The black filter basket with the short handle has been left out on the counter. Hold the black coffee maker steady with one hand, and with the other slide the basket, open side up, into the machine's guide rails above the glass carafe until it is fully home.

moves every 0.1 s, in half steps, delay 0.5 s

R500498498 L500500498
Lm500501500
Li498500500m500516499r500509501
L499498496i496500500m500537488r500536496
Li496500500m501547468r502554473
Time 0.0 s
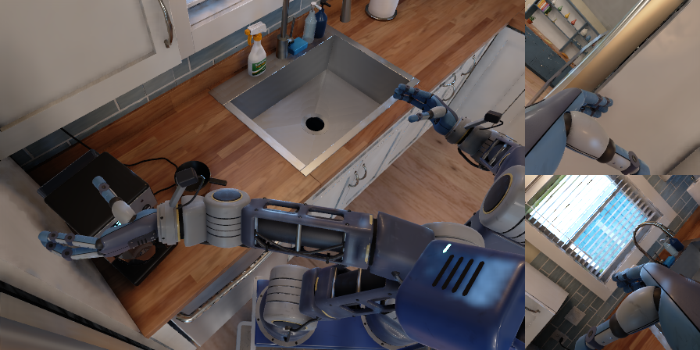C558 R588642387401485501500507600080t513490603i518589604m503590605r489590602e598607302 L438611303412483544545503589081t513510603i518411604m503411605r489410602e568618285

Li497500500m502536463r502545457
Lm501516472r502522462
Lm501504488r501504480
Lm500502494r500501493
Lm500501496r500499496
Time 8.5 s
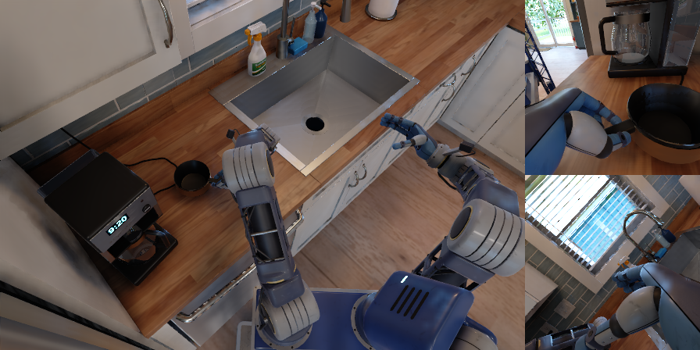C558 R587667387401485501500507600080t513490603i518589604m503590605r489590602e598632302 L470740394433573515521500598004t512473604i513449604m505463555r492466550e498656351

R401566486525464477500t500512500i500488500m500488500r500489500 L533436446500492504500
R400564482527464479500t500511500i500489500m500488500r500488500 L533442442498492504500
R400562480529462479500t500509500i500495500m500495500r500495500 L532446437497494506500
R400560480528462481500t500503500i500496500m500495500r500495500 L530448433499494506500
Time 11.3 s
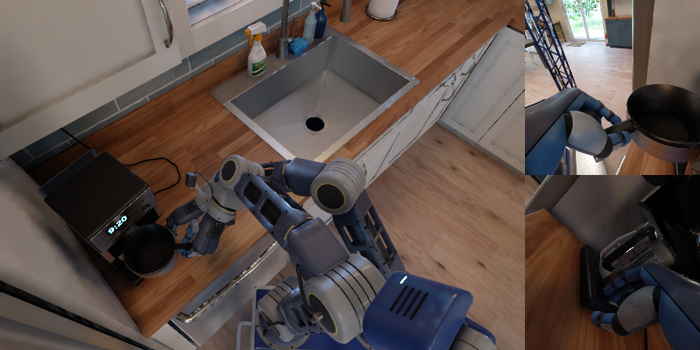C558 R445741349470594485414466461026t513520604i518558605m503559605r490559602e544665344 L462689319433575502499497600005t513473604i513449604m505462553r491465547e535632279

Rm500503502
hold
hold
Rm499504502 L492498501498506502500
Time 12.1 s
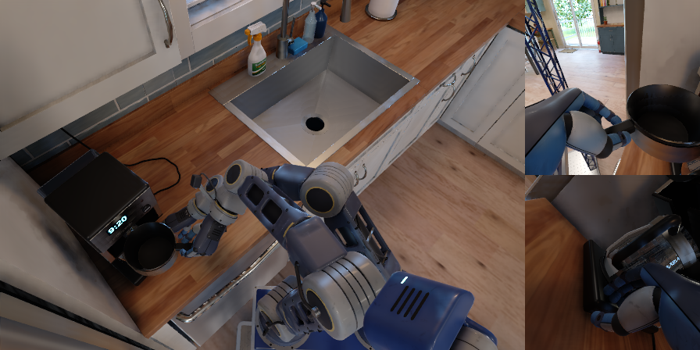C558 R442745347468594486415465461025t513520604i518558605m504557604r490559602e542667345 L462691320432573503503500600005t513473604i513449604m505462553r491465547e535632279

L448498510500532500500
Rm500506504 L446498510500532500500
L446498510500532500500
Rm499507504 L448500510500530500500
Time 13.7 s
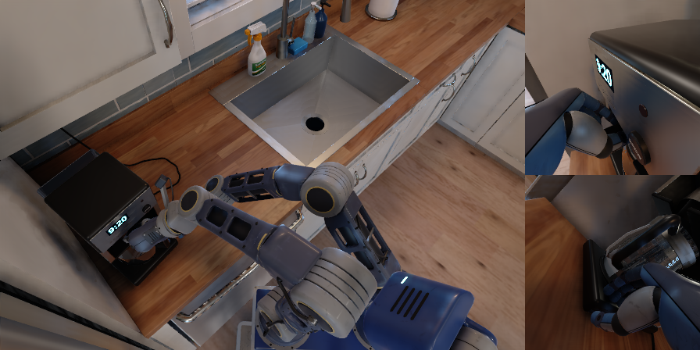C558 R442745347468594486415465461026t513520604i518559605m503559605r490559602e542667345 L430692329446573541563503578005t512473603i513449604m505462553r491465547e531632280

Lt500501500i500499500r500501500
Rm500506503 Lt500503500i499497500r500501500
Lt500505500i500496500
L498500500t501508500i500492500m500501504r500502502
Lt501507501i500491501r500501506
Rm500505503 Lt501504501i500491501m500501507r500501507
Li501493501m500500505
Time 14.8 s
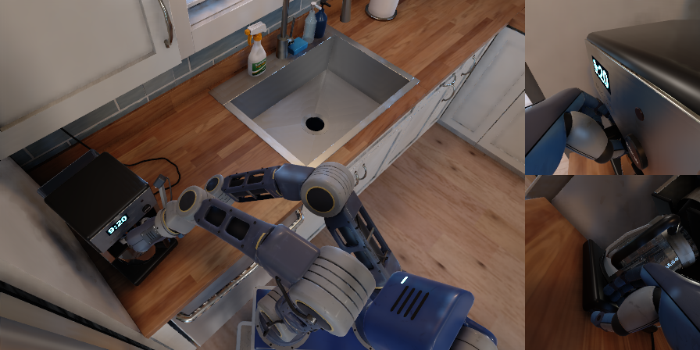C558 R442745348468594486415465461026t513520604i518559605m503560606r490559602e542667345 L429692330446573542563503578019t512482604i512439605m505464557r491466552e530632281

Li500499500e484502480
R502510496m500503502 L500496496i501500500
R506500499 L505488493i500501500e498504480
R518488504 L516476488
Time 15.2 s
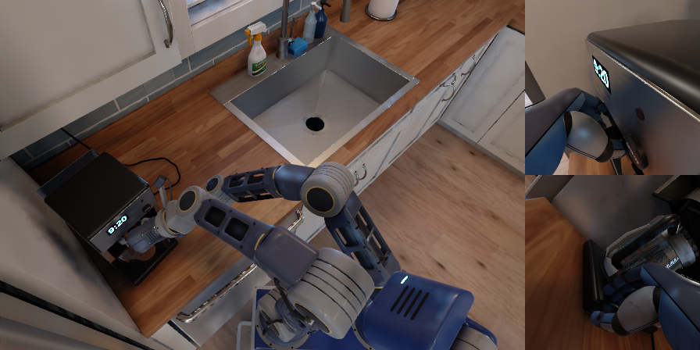C558 R442745348468594486415465461026t513520604i518559605m503560605r490559602e542667345 L429692330446573542563503578020t512482604i513436605m505464562r491467555e529632279

R538474515m500501501 L530460486i500501500
R558464523m500497499 L542448485i501502500
R567468528m500496498 L550442490
R567476526 L553440494i500503500e512516449
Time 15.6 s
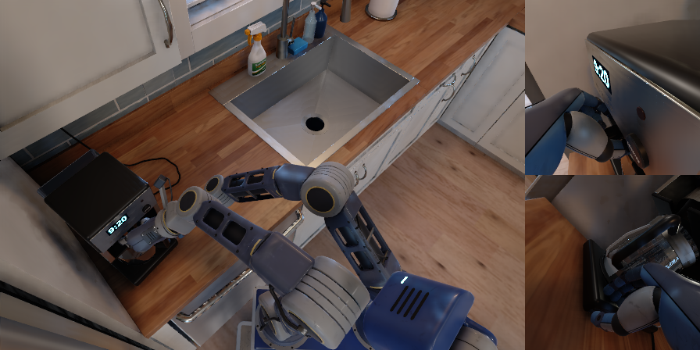C558 R442745348468594486415465461027t513520604i518559605m503561606r490559602e543667345 L430691329446573542563503577020t512482604i513436605m505464562r491466555e528632275

R558484523 L554440501e505516456
R542490517 L552444506e498512468
R521496509 L543454507e496508479
R506498501 L532466506
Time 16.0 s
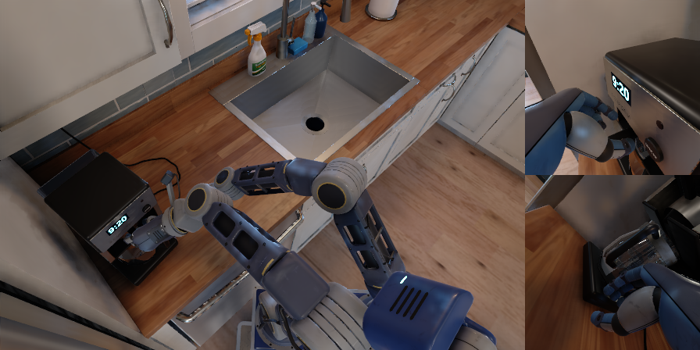C558 R453739352469594486415466461026t513520604i518559605m503560606r490559602e551661344 L438681327446573542564503577019t512482604i513437605m505464562r491466555e532635265

L516482502
hold
L500498498
hold
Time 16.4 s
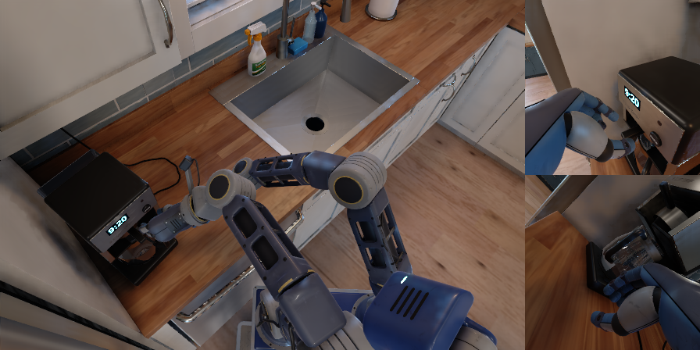C558 R462737357469594486415466461026t513520604i518559605m503559605r490559602e557657345 L449669328446573542564503577018t512482604i513439605m505464562r491466555e532638257

hold
hold
R502498496
hold
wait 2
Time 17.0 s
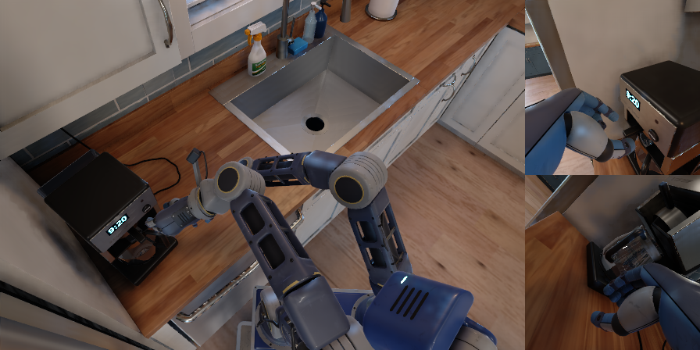C558 R462737357469594486415466461026t513520604i518559605m503559605r490559602e557657345 L451667329446573542564503577018t512482604i513439605m505464562r491466555e532638257

hold
R500498498
hold
hold
hold
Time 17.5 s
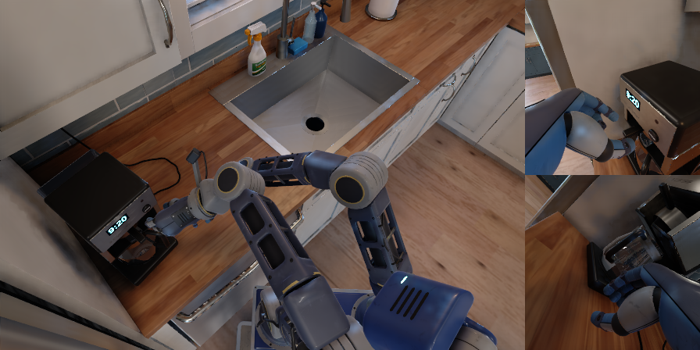C558 R462737356469594486415466461026t513520604i518559605m503559605r490559602e557657345 L451667329446573542564503577018t512482604i513439605m505464562r491466555e532638257

hold
hold
hold
hold
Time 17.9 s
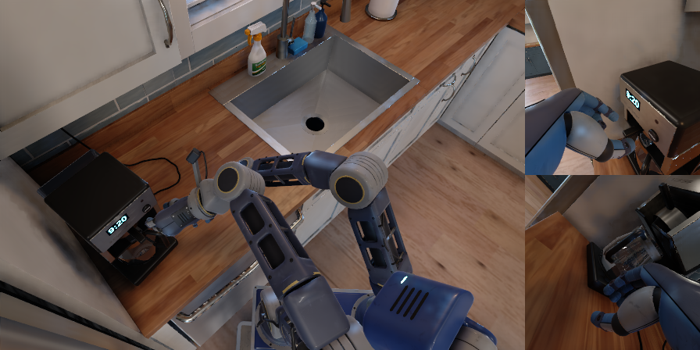C558 R462737356469594486415466461026t513520604i518559605m503559605r490559602e557657345 L451667329446573542564503577018t512482604i513439605m505464562r491466555e532638257

hold
hold
hold
hold
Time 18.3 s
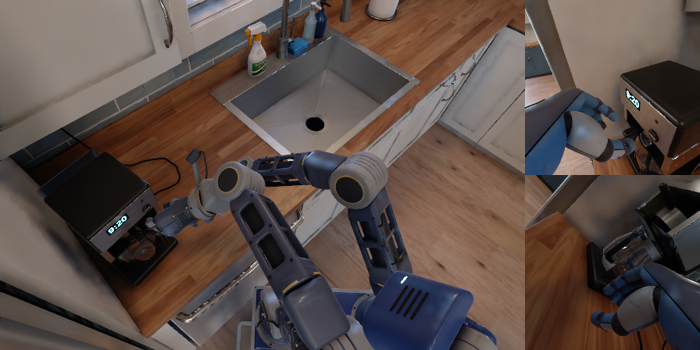C558 R462737356469594486415466461026t513520604i518559605m503559605r490559602e557657345 L451667329446573542564503577018t512482604i513439605m505464562r491466555e532638257

done
